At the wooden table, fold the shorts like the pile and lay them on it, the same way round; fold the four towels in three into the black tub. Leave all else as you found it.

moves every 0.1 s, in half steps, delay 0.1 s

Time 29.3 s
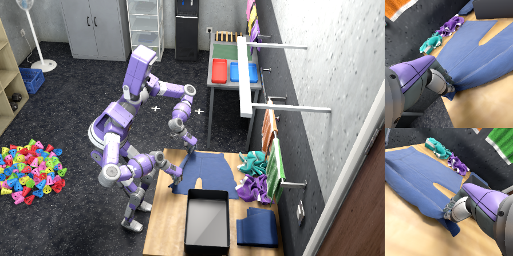C541 R488882575500600500600500492000t514538625i522551626m503551625r488547622e409820527 L508888641500600500404500529000t515465625i521450626m502451625r487453622e500830722

R548456495 L527476498500494500500
R549458497 L528478500500494500500
R551458496 L530476499500494500500e509480499
R551460496 L530478499500496500500e508478498
R549460497 L527480498500496500500
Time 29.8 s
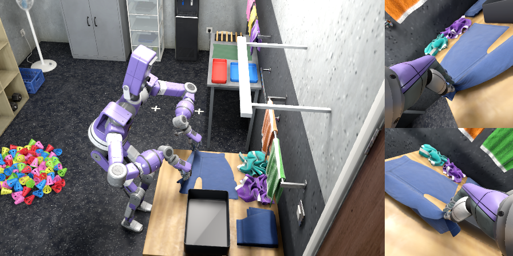C541 R501870574500600500600501492000t514538625i522551626m503551625r488547622e419819528 L515882640500600500403500525000t515465625i521450626m502451625r487453622e502826721

R551458496499500498500 L530480499500494500500
R551460496 L532480500500494500500
R551462496e543484510 L531480498500494500500
R549466497 L530484499500494500500
R544468495 L525486499
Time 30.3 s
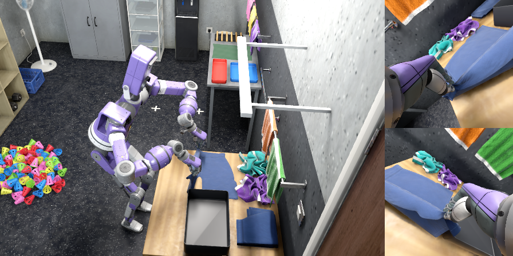C541 R515860573500600500600500492000t514538625i522551626m503551625r488547622e430816531 L523877640500600500402500520000t515465625i521450626m502451625r487453622e504823721

R533476497 L521488500500496500500
R522484499 L514492501
R512492500 L507496500
hold
hold
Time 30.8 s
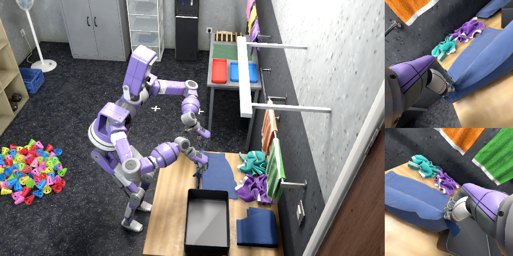C541 R521855572500600500600500492000t514538625i522551626m503551625r488547622e434815532 L527874640500600500402500518000t515465625i521450626m502451625r487453622e504822720

hold
R499500498
hold
hold
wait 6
R509506499 L504504500
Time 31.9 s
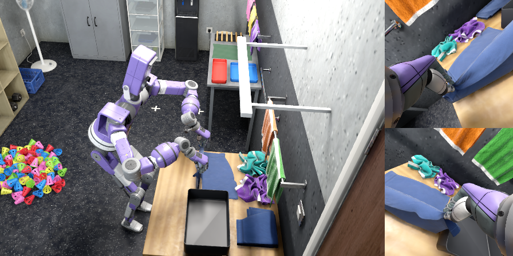C541 R521855572500600500600500492000t514538625i522551626m503551625r488547622e434815532 L527874640500600500402500518000t515465625i521450626m502451625r487453622e504822720

R521512500 L512508500501498497500
R531520498 L516512500501496497500
R539526496501500497500 L521514500499496498500
R545530497500500496500 L522516499499496498500
R546532496 L524518498500496496500e501502495
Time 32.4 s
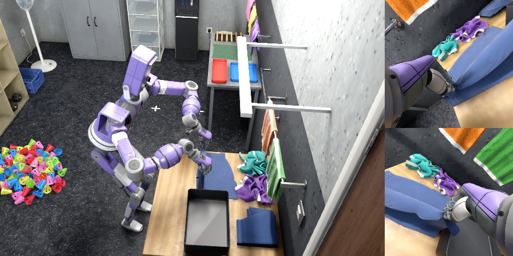C541 R528860572501600500600499492000t514538625i522551626m503551625r488547622e439818536 L531877640501600500401501515000t515465625i521450626m502451625r487453622e504824719

R546534496500500496500 L524518498500496496500
R546536496 L525518499
R545538497500500496500 L525520499501496497500
R545536497 L524520498500496496500
R545538497498500497500 L522520499498496497500
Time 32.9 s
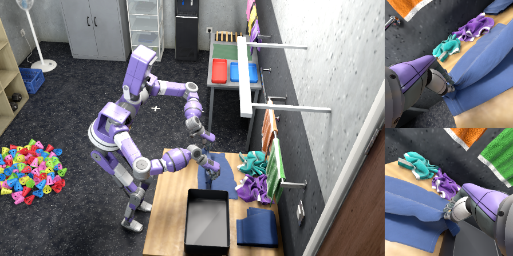C541 R541869571504600500600496492000t514538625i522551626m503551625r488547622e447823542 L538882639504600500401504512000t515464625i521450626m502451625r487453622e504825717

R545540497500500496500 L522522499498498497500
R542540496500500496500e527512526 L522520499500498496500
R542540496500500496500 L522520499
R542538496 L522520499501498497500
R540542497500500496500 L521522500499498498500
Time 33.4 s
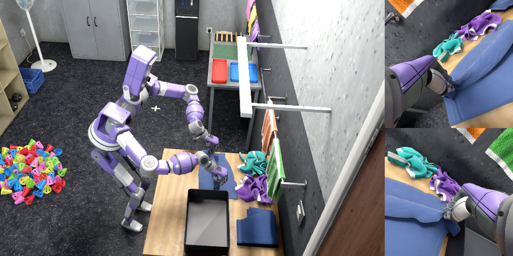C541 R553880570507600500599493492000t514538625i522551626m503551625r488547622e455827550 L544888639507600500401507510000t515464625i521450626m502451625r487453622e504828715

R540544497 L520524498498498497500
R537544497 L520522498500498496500
R535542496498502497500 L520522498501498497500e502504487
R533538497 L518520499501498497500
R527530498500500496500 L513514499t505461480
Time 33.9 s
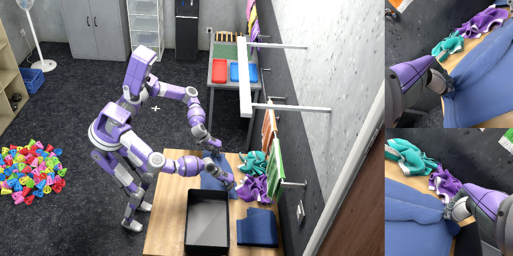C541 R563892569509600499599491492000t514538625i522551626m503551625r488547622e463831562 L549894638509600500401509508000t515464625i521450626m502451625r487453622e504830712

R520522498 L509512499499498498500
R510512497 L504506500
hold
hold
hold
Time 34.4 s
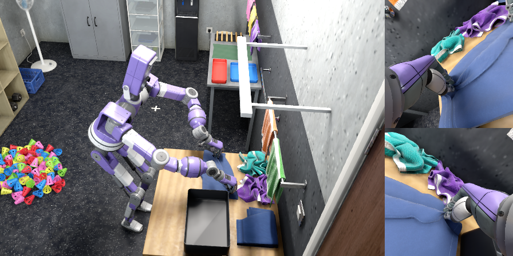C541 R566896569511599499599489492000t514538625i522551626m503551625r488547622e465832566 L551896638510599499401510507000t515464625i521450626m502451625r487453622e503831712

hold
L503500501
R502498499t504530486i497484492m502495496r499504500 Lt504469486i498516493m503505497r500495501
Rt502507496i499502499m501508499r500510500 L504498500t501491496i500496500m502491500r500489500
R503498501t501486500i499517500m501517500r499520500 L504498500t500511499i500482500m501482500r499479501
R503498501t500481500i498521500r500522501 L504498500t499517500i500479499m500479500r500478501
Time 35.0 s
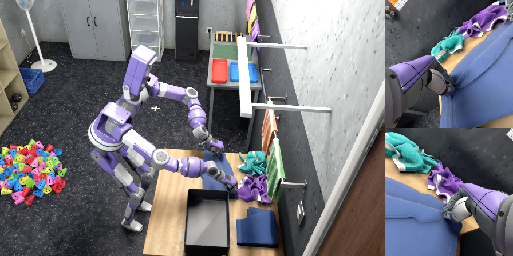C541 R566895569510599499599489492004t515539623i522556626m504559625r487557622e465832566 L552895638510599499401510507005t516463623i521443626m504442625r487442622e504831712

R503496501t500479501i498519499m500515501r501514500 L502496499t499520501i499482498m501484500r501487499
R500490500t500491500i499508499m500507500r501507499 L502490499t500509500i500492499m501493500r501494499
R500484500t500498500 L500484500t500504500m500499500r500498499
R500474500i500499500 L500476500i500501501
R498470501 L502470499t500499500
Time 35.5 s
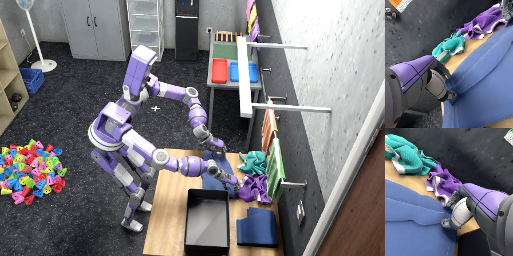C541 R567892569511599499599489492037t515521624i521573625m504572625r488572621e465830565 L552892638510599499401510507038t515480624i521427625m504428625r487428622e504829712

R497466499 L503466501
R497468499 L503468501
R500472500 L500472500e506482503
R499480503e499486491 L500480500
R498490501 L500490500
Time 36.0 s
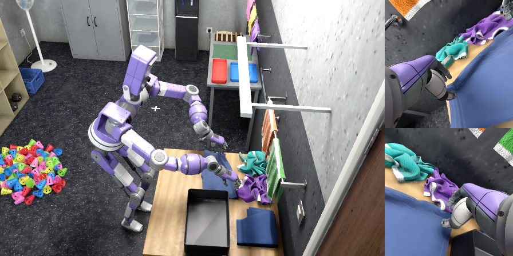C541 R566884569511599499599489492036t515521624i521572625m504572625r488573621e464827561 L552884638510599499401510507036t515479624i521428626m504428625r487427622e505825713

L502496499
hold
hold
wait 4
R502498499 L500498500
hold
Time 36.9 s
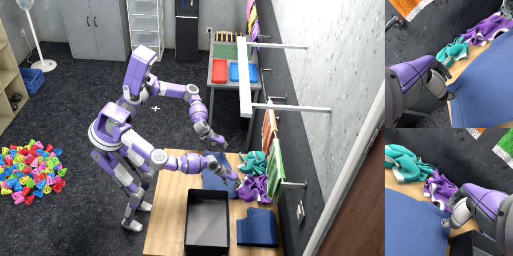C541 R566884569511599499599489492036t515521624i521572625m504572625r488573621e464827561 L552884638510599499401510507036t515479624i521428626m504428625r487427622e505825713

R500498500e500504493 Le502506503
Re500510488 Le505512504
R500498500e500516484 L500498500e506516506
Re500518484 Le507516505
Re500520484 Le507520505
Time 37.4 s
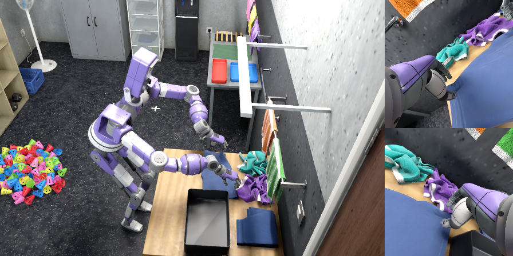C541 R566884569511599499599489492036t515521624i521572625m504572625r488573621e464830558 L552884638510599499401510507036t515479624i521428626m504428625r487427622e507828714

Re500522484 Le507522505
R500498500e502524483 L500498500e507524505
Re502524483 Le509524504
Re503524485 Le509526504
Re502524487 Le508524502
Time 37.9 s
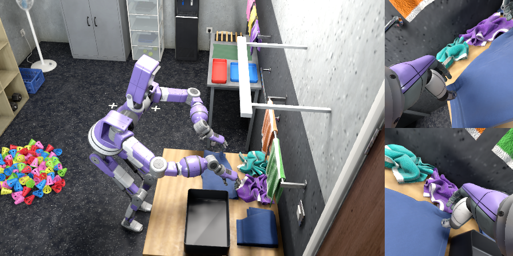C541 R566884569511599499599489492036t515521624i521572625m504572625r488573621e464836554 L552884638510599499401510507036t515479624i521428626m504428625r487427622e509835715

Re503524489 Le508524502
R500500500e503522489 L500500500e508524502
Re503524489 Le508524502
R500500500e504522491 Le507520500
Re503518494 L500500500e507518500
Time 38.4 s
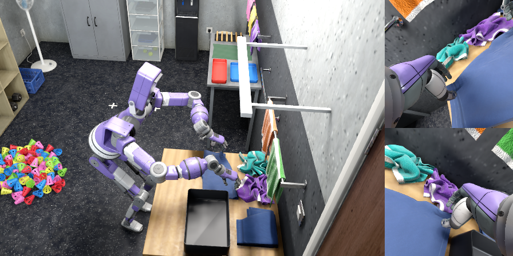C541 R566884569511599499599489492036t515521624i521572625m504572625r488573621e465842551 L552884638510599499401510507036t515479624i521428626m504428625r487427622e511841715

Re503516494 Le506518499
R500502500e504514495 Le504516500
Re502512496 L500502500e504512500
Le503506501
R500502500
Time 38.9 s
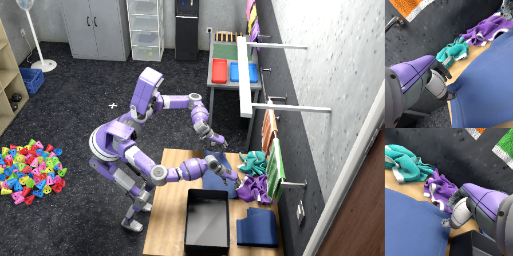C541 R566884569511599499599489492036t515521624i521572625m504572625r488573621e465846549 L552884638510599499401510507036t515479624i521428626m504428625r487427622e512845715

hold
hold
hold
Le502490499
Le504464500
Le505446504
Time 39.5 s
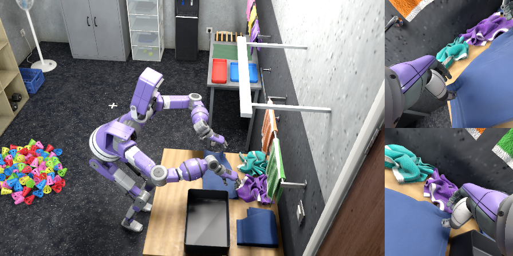C541 R566884569511599499599489492036t515521624i521572625m504572625r488573621e465846549 L552884638510599499401510507036t515479624i521428626m504428625r487427622e513841715

L500500500e504440502
L500500500e502442499
Le500440496
Rt500499500i500501500m500501500r500501500 Lt500501501i500499500m500499501r500499500e499442494
R492500502500504500500t500494500i500507500m500507500r500507500 L501498495500504500500t500507501i500493500m500493501r500493500e498454489
